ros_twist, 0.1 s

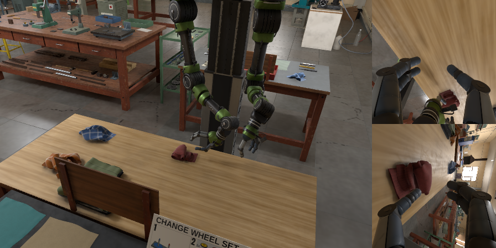R 355 -15 898, 17 -90 -41, 8 -41 91, 51, tips 0 -35 145, 12 33 146, -12 33 147. L 416 276 973, 0 0 -100, 87 -50 0, 52, tips 0 35 145, 12 -34 146, -12 -35 146. Base. Camera 1589 392 1832, -79 -30 -53, -37 93 3

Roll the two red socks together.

right_twist: {linear: {x: 0.003, y: -0.021, z: 0.019}, angular: {x: 0.51, y: 0.09, z: -0.04}}
right_gripper: {position: 0.050}
right_thumb: {thumb_x: 0.000, thumb_y: 0.000, thumb_z: 0.000}
right_index: {index_x: 0.000, index_y: 0.000, index_z: 0.000}
right_middle: {middle_x: 0.000, middle_y: 0.000, middle_z: 0.000}
left_twist: {linear: {x: 0.000, y: 0.000, z: 0.000}, angular: {x: 0.00, y: 0.00, z: 0.00}}
left_gripper: {position: 0.052}
left_thumb: {thumb_x: 0.000, thumb_y: 0.000, thumb_z: 0.000}
left_index: {index_x: 0.000, index_y: 0.000, index_z: 0.000}
left_middle: {middle_x: 0.000, middle_y: 0.000, middle_z: 0.000}
cmd_vel: {linear: {x: 0.000, y: 0.000}, angular: {z: 0.00}}
